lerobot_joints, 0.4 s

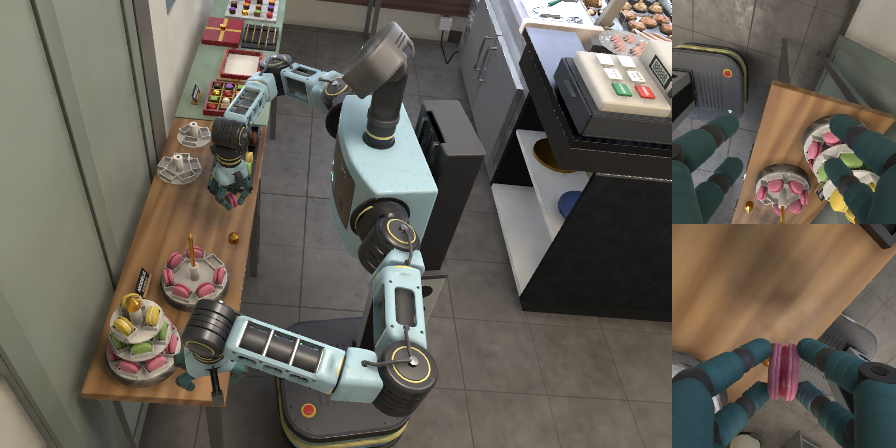R joints 58 61 -69 131 -106 95 39, 354 -194 120, -1 0 -100, -88 -47 1, 17, tips 19 -16 131, 19 17 131, -19 16 131, -19 -18 131. L joints 108 86 -99 109 -76 92 30, 411 373 241, 2 -20 -98, 99 11 0, 63, tips 19 40 131, 19 -40 131, -19 -40 131, -19 40 131. Torso joints 692. Base. Camera 378 896 1203, -19 -66 -73, -98 16 11
{"right_j1.pos": 58.3, "right_j2.pos": 60.7, "right_j3.pos": -69.2, "right_j4.pos": 131.1, "right_j5.pos": -105.9, "right_j6.pos": 94.6, "right_j7.pos": 39.0, "right_grip.pos": 15, "right_thumb_x.pos": 18.6, "right_thumb_y.pos": -16.2, "right_thumb_z.pos": 131.2, "right_index_x.pos": 18.6, "right_index_y.pos": 16.8, "right_index_z.pos": 131.0, "right_middle_x.pos": -18.6, "right_middle_y.pos": 15.6, "right_middle_z.pos": 131.1, "right_ring_x.pos": -18.6, "right_ring_y.pos": -18.0, "right_ring_z.pos": 131.2, "left_j1.pos": 108.3, "left_j2.pos": 86.1, "left_j3.pos": -98.8, "left_j4.pos": 108.7, "left_j5.pos": -75.6, "left_j6.pos": 92.5, "left_j7.pos": 30.2, "left_grip.pos": 57, "left_thumb_x.pos": 18.5, "left_thumb_y.pos": 39.8, "left_thumb_z.pos": 131.0, "left_index_x.pos": 18.6, "left_index_y.pos": -39.8, "left_index_z.pos": 131.5, "left_middle_x.pos": -18.6, "left_middle_y.pos": -39.8, "left_middle_z.pos": 131.5, "left_ring_x.pos": -18.6, "left_ring_y.pos": 39.6, "left_ring_z.pos": 131.3, "t1.pos": 691.8, "forward.pos": 0.0, "left.pos": 0.0, "turn_left.pos": 0.0}

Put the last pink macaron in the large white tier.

{"right_j1.pos": 62.0, "right_j2.pos": 31.0, "right_j3.pos": -76.0, "right_j4.pos": 112.7, "right_j5.pos": -112.5, "right_j6.pos": 97.6, "right_j7.pos": 40.3, "right_grip.pos": 2, "right_thumb_x.pos": 18.6, "right_thumb_y.pos": -13.7, "right_thumb_z.pos": 130.4, "right_index_x.pos": 18.6, "right_index_y.pos": 12.6, "right_index_z.pos": 129.6, "right_middle_x.pos": -18.6, "right_middle_y.pos": 11.5, "right_middle_z.pos": 129.8, "right_ring_x.pos": -18.6, "right_ring_y.pos": -14.2, "right_ring_z.pos": 130.0, "left_j1.pos": 108.3, "left_j2.pos": 86.2, "left_j3.pos": -98.8, "left_j4.pos": 108.7, "left_j5.pos": -75.5, "left_j6.pos": 92.5, "left_j7.pos": 30.2, "left_grip.pos": 57, "left_thumb_x.pos": 18.5, "left_thumb_y.pos": 39.7, "left_thumb_z.pos": 131.4, "left_index_x.pos": 18.6, "left_index_y.pos": -40.2, "left_index_z.pos": 131.5, "left_middle_x.pos": -18.6, "left_middle_y.pos": -40.2, "left_middle_z.pos": 131.5, "left_ring_x.pos": -18.6, "left_ring_y.pos": 40.0, "left_ring_z.pos": 131.4, "t1.pos": 691.6, "forward.pos": 0.0, "left.pos": 0.1, "turn_left.pos": 0.0}
